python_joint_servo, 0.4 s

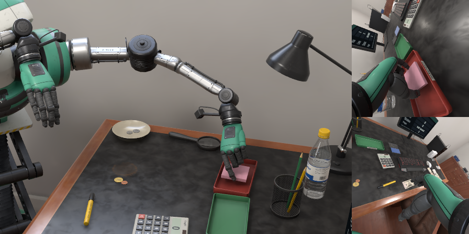R joints 130 19 -77 107 -101 102 -95, 468 45 274, 0 0 -100, 100 0 0, 96, tips 15 -12 123, 21 106 124, 4 106 125, -13 107 122, -28 104 102. L joints -57 118 51 48 150 -49 -93, 656 564 36, 27 24 -93, -67 75 0, 47, tips 16 -5 124, 15 -90 125, 6 -45 63, -11 -43 56, -22 -42 51. Torso joints 119. Camera 1802 -448 986, -73 50 -46, 55 84 4
right.servo_j([2.273, 0.329, -1.337, 1.860, -1.757, 1.780, -1.658])
right.gripper.move(0.096)
right.move_thumb(0.015, -0.012, 0.123)
right.move_index(0.021, 0.106, 0.124)
right.move_middle(0.004, 0.106, 0.125)
right.move_ring(-0.013, 0.107, 0.122)
right.move_little(-0.028, 0.104, 0.102)
left.servo_j([-1.002, 2.053, 0.884, 0.836, 2.612, -0.848, -1.626])
left.gripper.move(0.047)
left.move_thumb(0.016, -0.005, 0.124)
left.move_index(0.015, -0.090, 0.125)
left.move_middle(0.006, -0.045, 0.063)
left.move_ring(-0.011, -0.043, 0.056)
left.move_little(-0.022, -0.042, 0.051)
torso.move(0.119)

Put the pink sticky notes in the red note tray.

left.servo_j([-1.089, 2.085, 0.919, 0.766, 2.669, -0.847, -1.684])
left.gripper.move(0.032)
left.move_thumb(0.015, -0.029, 0.122)
left.move_index(0.017, -0.066, 0.124)
left.move_middle(0.006, -0.044, 0.063)
left.move_ring(-0.011, -0.043, 0.055)
